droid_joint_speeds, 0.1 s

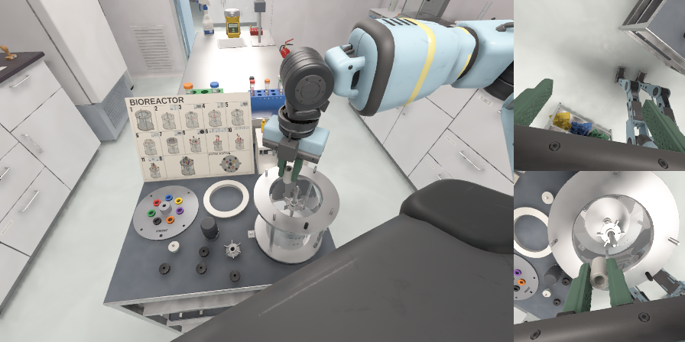R joints 133 54 -110 124 101 -82 119, 399 -237 272, 1 0 -100, -80 -60 -1, 19. L joints 128 87 -78 126 -70 114 -136, 308 410 386, 0 0 -100, 0 -100 0, 110. Torso joints 461. Base. Head -26 47. Camera 150 -36 617, 61 -30 -74, -44 -90 0

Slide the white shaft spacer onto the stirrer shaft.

[-0.06, 0.20, -0.04, 0.03, -0.11, -0.01, -0.15, 0.93, 0.00, 0.00, 0.00, -0.01, -0.01, 0.00, -0.01, 0.00, 0.000, 0.000, 0.000, 0.00, 0.00, 0.00]
